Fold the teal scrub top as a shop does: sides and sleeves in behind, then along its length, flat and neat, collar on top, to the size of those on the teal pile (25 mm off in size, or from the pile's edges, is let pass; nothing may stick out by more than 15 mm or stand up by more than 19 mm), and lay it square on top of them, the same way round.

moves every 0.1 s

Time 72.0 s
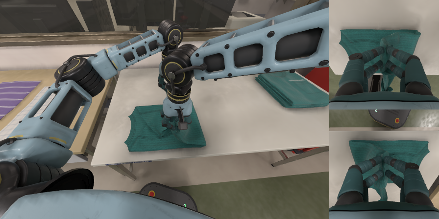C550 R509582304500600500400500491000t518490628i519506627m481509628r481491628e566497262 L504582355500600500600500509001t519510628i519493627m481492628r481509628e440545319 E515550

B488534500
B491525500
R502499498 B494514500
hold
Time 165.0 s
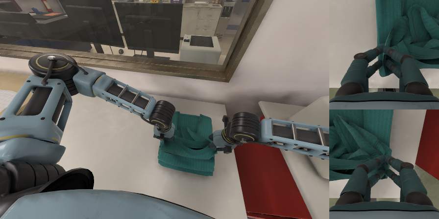C550 R558620299504598517598500480000t519498631i519506633m481511630r481496631e618545251 L500619311504598517598500481000t518503630i519494632m481491630r481509630e427541316 E515550

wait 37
R500505498 L499504498
R500510497 L499509497
R500516497 L499514497
R501517496t500532475i500452454m500457465r500541461e498504503 L499516497t500469476i500545456
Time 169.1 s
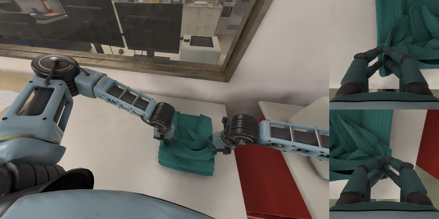C550 R558623299503598517598500480000t519498631i519506633m481511630r481496631e619546251 L500622310504598517598500481000t518503630i519494632m481491630r481509630e428542317 E515550

R501516496t500524483i500461468m500464476r500533473 L499515497t500477484i500537469m500535475r500464474
R501512496t500507494i500482488m500482492r500514491 L499511497t500494495i500515489m500516492r500484492
R500507497t500487500i500508497m500504500r500490500 L499506498t500514500i500489498m500493500r500507500
Rt500486500i500511498m500506501r500487500 Lt500515500i500486499m500490501r500510500
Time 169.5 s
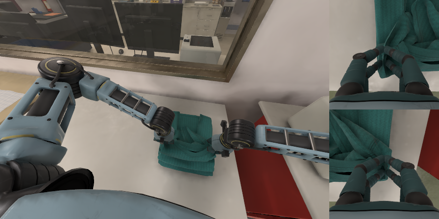C550 R559627298504598517598500480000t519494630i519506631m481511630r481494630e618547251 L500626310504598517598500481000t518506630i519494630m481490630r481510630e429544317 E515550

Rt500489501m500508502r500486501 Lt500513501m500488501r500512501
Rm500506502r500491501 Li500492501m500492501r500508501
Rm500502500r500497500 Lm500497501r500503501
Rt500495500i500505500m500504500r500496500 Lt500505500i500495500m500496500r500504500
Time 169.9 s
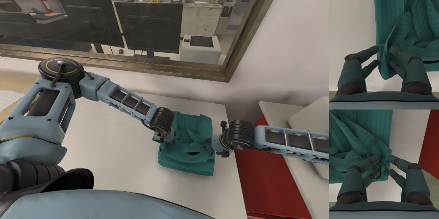C550 R559627298504598517598500480017t519483631i519516631m481517632r481482631e618548251 L500626310504598517598500481021t518519631i519482631m481480631r481520631e429545317 E515550

R500497500r500497500 L500498499m500497500r500503500
R499494500t500495500i500506500m500505500r500496500 L499495499t500503500i500496500
R499485501t500497500m500504500r500497500 L499487500
R497478503 L498480503
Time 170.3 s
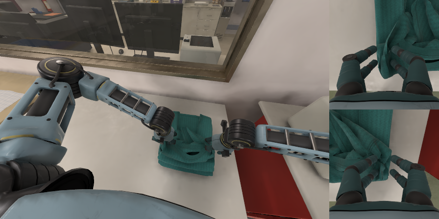C550 R559626298503598517598500480027t519478631i519522631m481522631r481478631e618547251 L500625310504598517598500481029t518523631i519477631m481477631r481523631e428544317 E515550

R495472508 L497473508501500500500
R492472512501500500500 L496472512
R493479511 L497479510501500500500
L498488506
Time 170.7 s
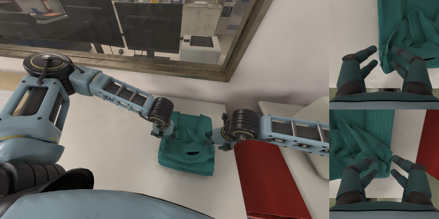C550 R557617301503598518598500480029t519477631i519523631m481523631r481477631e618544252 L499617313504598518598500481030t518523631i519477631m481477631r481523631e425540316 E515550

R498495502501500500500
L500498500
hold
hold
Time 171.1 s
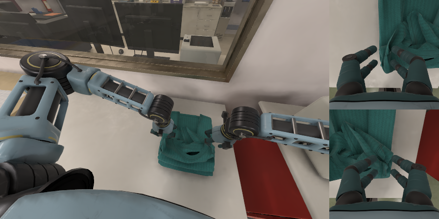C550 R556616302503598519598500480029t519477631i519523631m481523631r481477631e617543252 L499615314504598518598500481030t518523631i519477631m481477631r481523631e425540315 E515550

R491496513501500499500 L496495512502500500500e495495498
R481493528502500499500 L493491525e489493496
R472495542503500499500 L490491538503500499500
R466500549 L488496544503500499500
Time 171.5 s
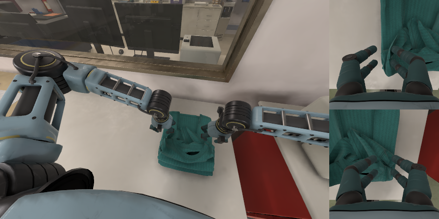C550 R552615309504598520598500480029t519477631i519523631m481523631r481477631e613542260 L497614320504598520598500480030t518523631i519477631m481477631r481523631e422538315 E515550

R463508552503500500500 L488503545504500499500
R462514552504500500500 L490508542
R464519548 L492511537503500500500
R467522543 L493512531
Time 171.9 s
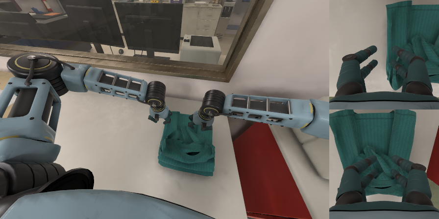C550 R541619326505597522598500480030t519477631i519523631m481523631r481477631e600545273 L494615334505597523598500481030t518523631i519477631m481477631r481523631e419540313 E515550

R473521535 L495513523
R480519528 L497512517
R486514519 L499509510
R492510512 L500506506
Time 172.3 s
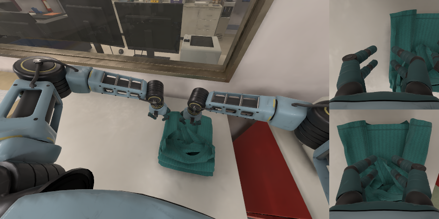C550 R534625336505597523598500480030t519477631i519523631m481523631r481477631e590550280 L493620341504597524598500480030t518523631i519477631m481477631r481523631e420542313 E515550

R496506506
hold
hold
hold
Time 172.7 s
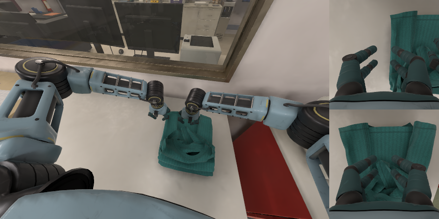C550 R532627338505597524598500480030t519477631i519523631m481523631r481477631e588551281 L493620342505597524598500480030t518523631i519477631m481477631r481523631e420543314 E515550

hold
R500503499t500498500i500501500m500501500r500498500
R500508500t500496500i500503500m500503500r500496500
R501515500
R501520500i500503500m500503500
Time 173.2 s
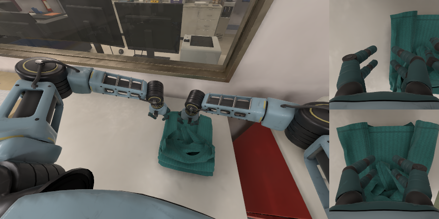C550 R532630338505597524598500480035t519474631i519525631m481526631r481474631e588552281 L493620342505597524598500480030t518523631i519477631m481477631r481523631e420543314 E515550

R501524499e493509503
R500525499e494510502
R500524499
R500522499
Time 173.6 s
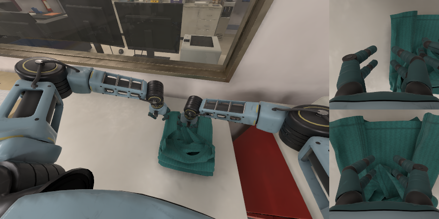C550 R532637339505597524598500480037t519473631i519527631m481527631r481473631e586555281 L493620342505597524598500480030t518523631i519477631m481477631r481523631e420543314 E515550

R500517499
R500513498
hold
R501503499
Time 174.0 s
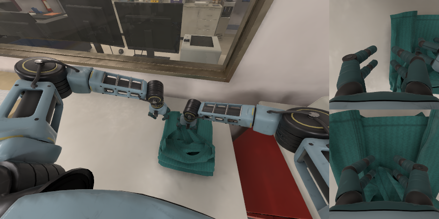C550 R532642338505597524598500480037t519473631i519527631m481527631r481473631e585558282 L493620342505597524598500480030t518523631i519477631m481477631r481523631e420543314 E515550

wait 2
Rt500501500i500499500m500498500r500501500
Rt500505499i500494499m500493498r500506499
Rt500504500i500496500m500496500r500504500
Rt500508498i500489497m500488497r500512497
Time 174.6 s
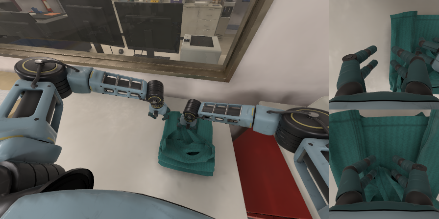C550 R532642339505597524598500480030t519477631i519523631m481523631r481476631e585558282 L493620342505597524598500480030t518523631i519477631m481477631r481523631e420543314 E515550

Rt500503500i500497500m500497500r500504500
Rt500507498i500489497m500489497r500511497
Rt500502501i500499501m500499501r500501501
Rt500506498i500490497m500490497r500510497
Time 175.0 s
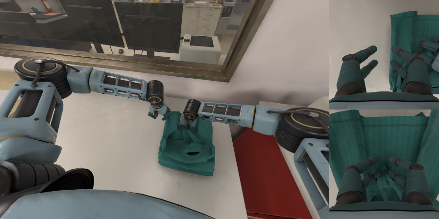C550 R532642339505597524598500480016t519483630i519515629m481515629r481485629e585558282 L493620342505597524598500480030t518523631i519477631m481477631r481523631e420543314 E515550

Rt500500501i500502502m500503502r500498502
Rt500506498i500491497m500490497r500509497
Rt500500501i500502502m500502502r500498502
Rt500503499i500494498m500494498r500506498
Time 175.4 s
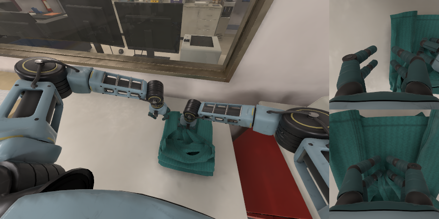C550 R532642339505597524598500480008t519487629i519511629m481511629r481489629e585558282 L493620342505597524598500480030t518523631i519477631m481477631r481523631e420543314 E515550

Rt500500502i500502502m500502502r500498502
Rt500503499i500495498m500494498r500505498
Rt500512495i500483492m500482491r500518491
Rt500502499i500497499m500496499r500504499
Rt500507497i500490496m500487494r500514494
